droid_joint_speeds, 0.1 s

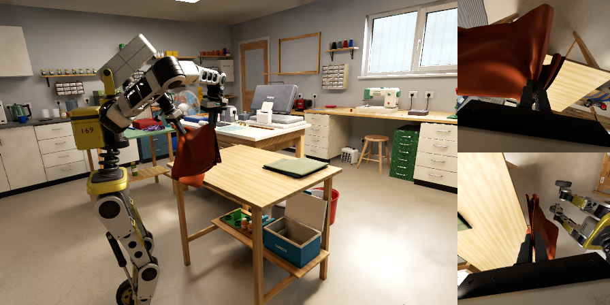R joints 132 41 -125 95 -46 78 113, 437 -171 344, -9 24 -97, -95 -31 1, 7. L joints 127 17 -107 129 91 -76 -52, 343 40 291, 43 6 -90, -31 95 -9, 7. Torso joints 468. Base. Camera 86 -1297 549, 34 90 -27, 93 -36 -5

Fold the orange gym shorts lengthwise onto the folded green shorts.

[-0.18, 0.05, -0.05, 0.03, -0.05, -0.19, -0.08, 0.93, -0.15, -0.07, -0.15, 0.05, -0.25, 0.07, 0.17, 0.95, 0.001, 0.000, 0.000, 0.00]
